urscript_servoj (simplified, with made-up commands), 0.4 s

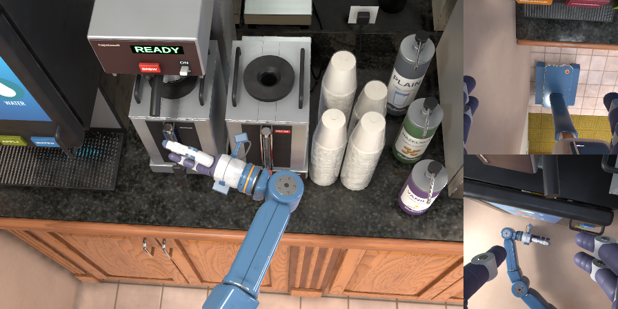R joints 154 45 61 57 -92 70, 592 -355 513, 31 95 10, 26 2 -96, 70, tips 0 -44 145, 12 43 146, -12 43 146. L joints 155 0 43 0 -111 90, 551 225 488, 0 0 -100, 0 -100 0, 126, tips 0 75 145, 12 -74 147, -12 -74 147. Torso joints 827. Camera 142 -586 1513, 40 10 -91, 8 -99 -8
right: servoj([2.6806, 0.7768, 1.0682, 0.9972, -1.6130, 1.2298])
right: rq_move(113)
right: set_thumb([0.000, -0.044, 0.145])
right: set_index([0.012, 0.043, 0.146])
right: set_middle([-0.012, 0.043, 0.146])
left: servoj([2.7025, 0.0001, 0.7559, 0.0002, -1.9293, 1.5708])
left: rq_move(0)
left: set_thumb([0.000, 0.075, 0.145])
left: set_index([0.012, -0.074, 0.147])
left: set_middle([-0.012, -0.074, 0.147])
set_torso([0.827])

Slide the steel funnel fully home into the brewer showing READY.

halt
